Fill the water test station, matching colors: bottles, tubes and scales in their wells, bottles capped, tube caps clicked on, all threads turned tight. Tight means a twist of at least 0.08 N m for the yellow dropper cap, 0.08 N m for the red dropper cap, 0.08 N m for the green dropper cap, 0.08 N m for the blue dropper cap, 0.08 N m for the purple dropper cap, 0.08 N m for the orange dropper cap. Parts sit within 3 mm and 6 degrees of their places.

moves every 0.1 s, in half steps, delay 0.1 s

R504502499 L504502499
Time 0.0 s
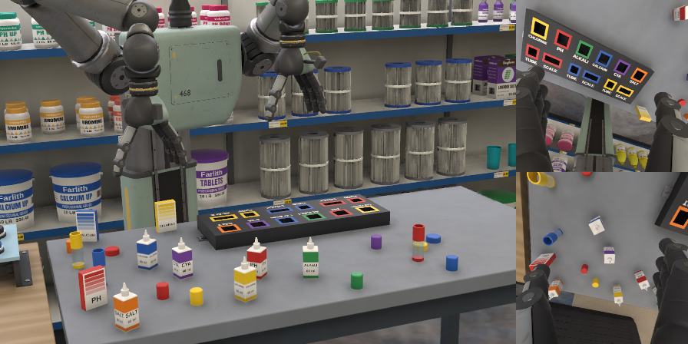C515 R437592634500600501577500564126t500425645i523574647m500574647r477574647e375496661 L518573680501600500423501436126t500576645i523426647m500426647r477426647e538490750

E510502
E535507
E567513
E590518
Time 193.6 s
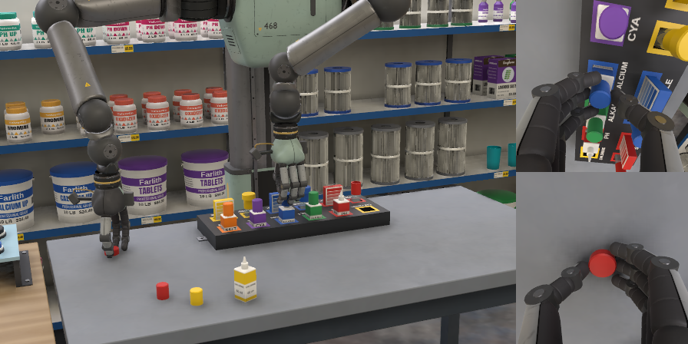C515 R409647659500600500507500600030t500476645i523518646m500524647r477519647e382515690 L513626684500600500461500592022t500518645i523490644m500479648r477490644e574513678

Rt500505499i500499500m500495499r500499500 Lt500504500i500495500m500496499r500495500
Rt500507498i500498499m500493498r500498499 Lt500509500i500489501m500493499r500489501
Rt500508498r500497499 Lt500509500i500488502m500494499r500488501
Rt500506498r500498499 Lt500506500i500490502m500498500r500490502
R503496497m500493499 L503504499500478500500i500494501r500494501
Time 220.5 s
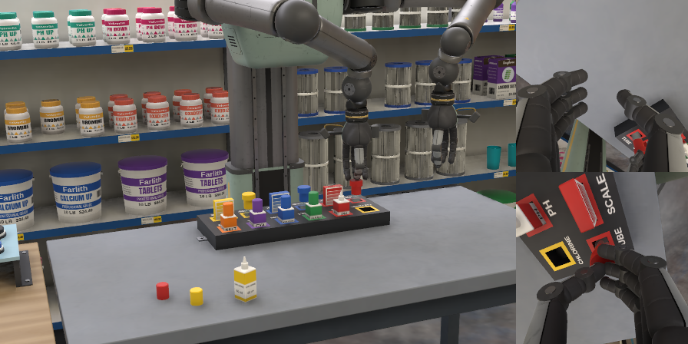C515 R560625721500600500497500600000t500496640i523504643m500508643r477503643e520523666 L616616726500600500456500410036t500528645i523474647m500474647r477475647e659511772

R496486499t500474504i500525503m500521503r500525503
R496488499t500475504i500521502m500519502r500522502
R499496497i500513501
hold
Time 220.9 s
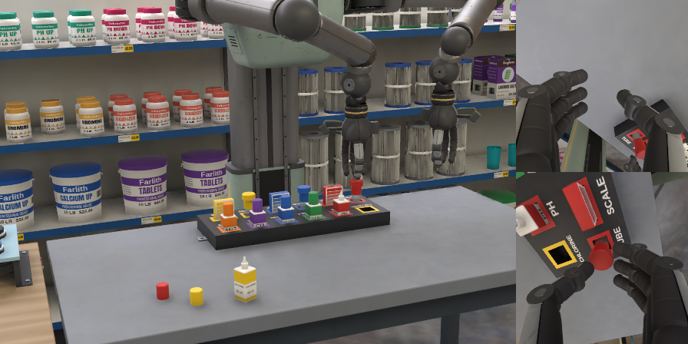C515 R559622721500600500497500600030t500477644i523525646m500525647r477524646e520521665 L616616726500600500456500410036t500528645i523474647m500474647r477475647e659511772

hold
hold
R499506497
hold
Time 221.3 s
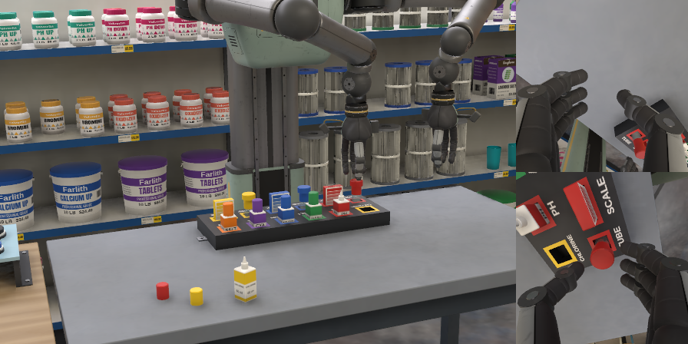C515 R559622721500600500497500600044t500469645i523530647m500530647r477530647e520521665 L616616726500600500456500410036t500528645i523474647m500474647r477475647e659511772

hold
R499506497
R499510497
R501514496
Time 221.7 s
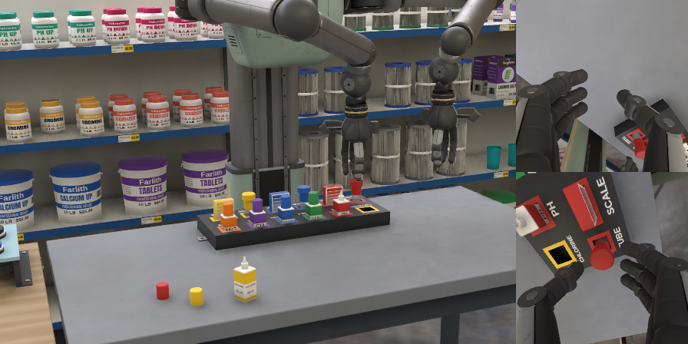C515 R559622721500600500497500600044t500468645i523530647m500530647r477531647e520521665 L616616726500600500456500410036t500528645i523474647m500474647r477475647e659511772

R501518496
R499518497
R499516497
R499516496t500502500i500498500m500498500r500498500
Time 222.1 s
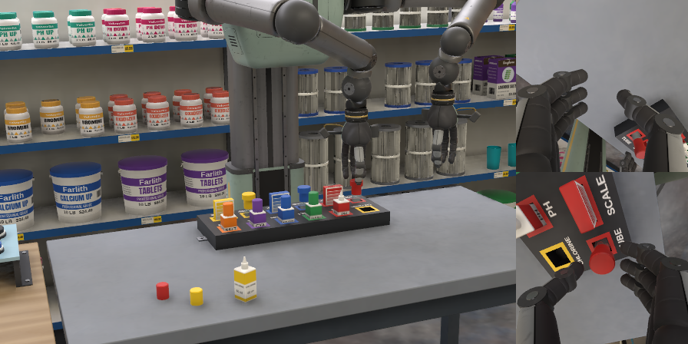C515 R559625721500600500497500600044t500468645i523530647m500530647r477531647e520523666 L616616726500600500456500410036t500528645i523474647m500474647r477475647e659511772

R499512497t500505500i500495500m500495500r500495500
R499508497r500491500
Rt500505500i500495500m500495500r500495500
Rt500505500i500495500m500495500r500495500
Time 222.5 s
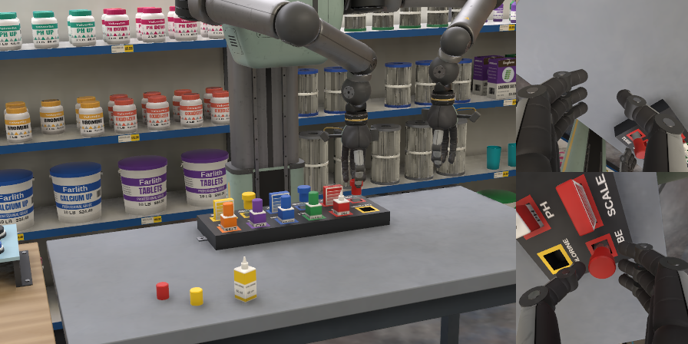C515 R559627721500600500497500600038t500471645i523527647m500527647r477527647e520524666 L616616726500600500456500410036t500528645i523474647m500474647r477475647e659511772

Rt500505500i500495500m500495500r500496500
Rt500511497i500495499m500494499r500494499
Rt500524490i500489496m500487496r500488496
R499502497t500531485i500485494m500482493r500485494
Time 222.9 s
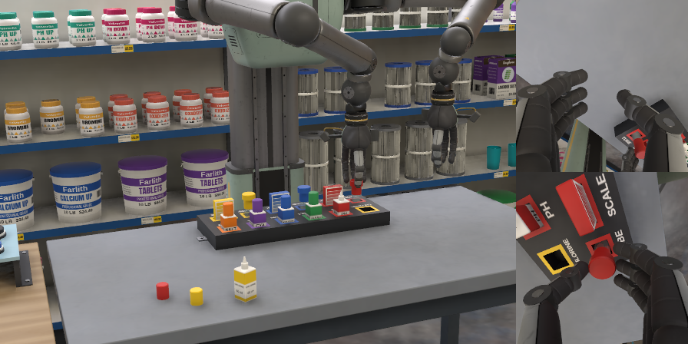C515 R559627721500600500497500600031t500476645i523521647m500524647r477521646e520524666 L616616726500600500456500410036t500528645i523474647m500474647r477475647e659511772

R499498497t500522490i500491497m500482494r500490497
R499492497t500516494m500481495r500495499
R500488500t500510496i500502502m500483496r500500501
R499490497t500506498i500504502m500485496r500502501
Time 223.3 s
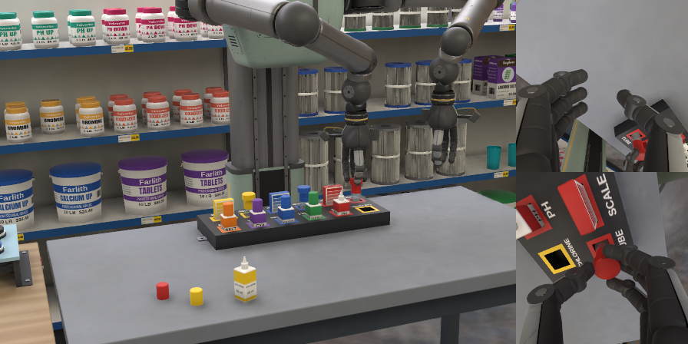C515 R559626721500600500497500600028t500483643i523510642m500528648r477512644e520523665 L616616726500600500456500410036t500528645i523474647m500474647r477475647e659511772

R499496497t500503500i500506503m500487497r500504502
R499500496t500501500i500506502m500488497r500505502
Rt500498501i500506502m500490498r500507502
Rt500498500i500505501m500491498
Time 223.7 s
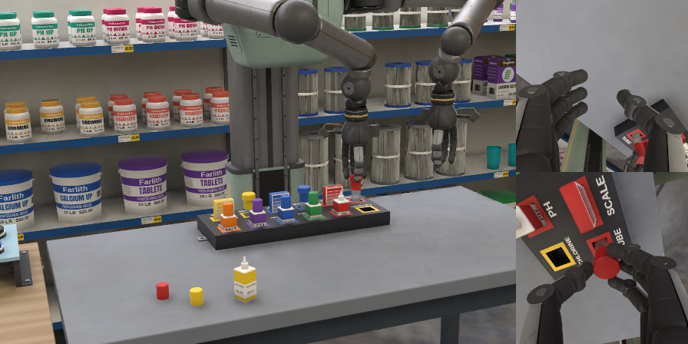C515 R559625721500600500497500600029t500480644i523516645m500527648r477515645e520523665 L616616726500600500456500410036t500528645i523474647m500474647r477475647e659511772

Rr500502500
Rt500501500
Rt500504499i500499500m500492498r500499500
Rt500508498i500497499m500491497r500497499
